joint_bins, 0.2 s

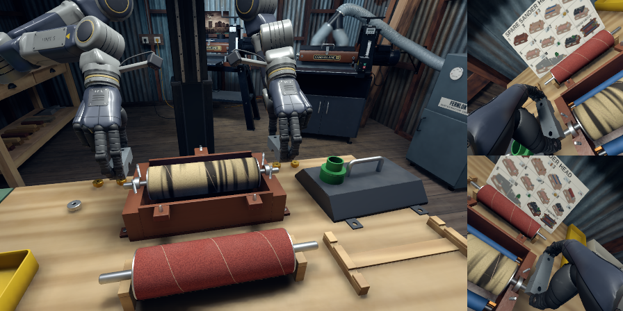R joints 55 64 -94 115 33 -78 60, 471 -162 155, 0 0 -100, 100 1 0, 78, tips 15 1 124, 24 95 125, 6 95 125, -9 41 57, -21 41 53. L joints 37 21 -48 116 7 -93 18, 470 174 157, 1 0 -100, -100 -1 -1, 79, tips 15 -1 124, 23 -95 125, 6 -95 125, -10 -41 58, -21 -40 52. Torso joints 678. Base. Camera 931 -14 397, -86 16 -48, 18 98 0

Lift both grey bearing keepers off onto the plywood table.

136 129 130 107 136 148 107 169 128 128 128 128 128 128 128 128 128 127 129 128 128 129 127 134 137 137 106 142 144 114 170 128 128 128 128 128 128 128 128 128 128 128 128 128 128 128 128 128 128 128
